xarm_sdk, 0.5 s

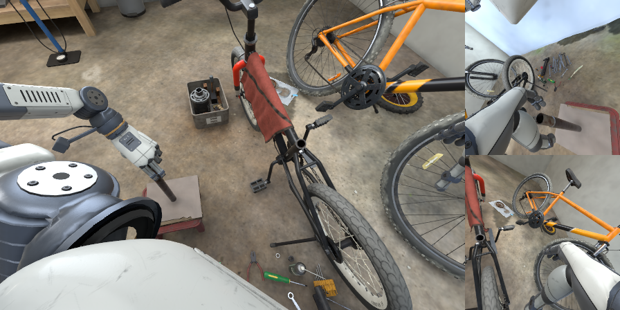R 453 -207 668, 0 0 -100, 100 0 0, 96, tips 15 -12 123, 21 106 124, 4 106 125, -13 107 122, -28 104 102. L 207 381 466, 6 2 -100, 9 100 3, 56, tips 15 -11 124, 24 -82 125, 6 -82 125, -10 -40 66, -22 -40 59. Camera 99 35 983, 45 26 -85, 51 -86 0
right.set_servo_cartesian([452.9, -207.1, 668.4, -180.0, 0.0, 89.9])
right.set_gripper_position(850)
right.move_thumb(15.0, -12.0, 123.1)
right.move_index(21.1, 105.6, 124.2)
right.move_middle(3.9, 106.3, 125.3)
right.move_ring(-12.5, 106.7, 121.6)
right.move_little(-28.2, 104.3, 102.2)
left.set_servo_cartesian([207.1, 381.0, 465.7, 178.4, 3.1, 174.7])
left.set_gripper_position(500)
left.move_thumb(14.9, -10.8, 124.2)
left.move_index(23.7, -82.2, 124.9)
left.move_middle(6.5, -82.4, 125.1)
left.move_ring(-9.6, -40.1, 65.7)
left.move_little(-21.9, -40.0, 58.6)

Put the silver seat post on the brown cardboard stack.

right.set_servo_cartesian([452.9, -207.2, 668.7, -180.0, 0.0, 89.9])
left.set_servo_cartesian([209.2, 391.8, 526.7, 178.5, 3.0, 174.8])
left.set_gripper_position(503)
left.move_thumb(14.5, -11.2, 124.5)
left.move_index(23.2, -82.3, 124.7)
left.move_middle(6.4, -82.8, 124.8)
left.move_ring(-9.6, -39.8, 65.7)
left.move_little(-20.9, -39.0, 59.5)
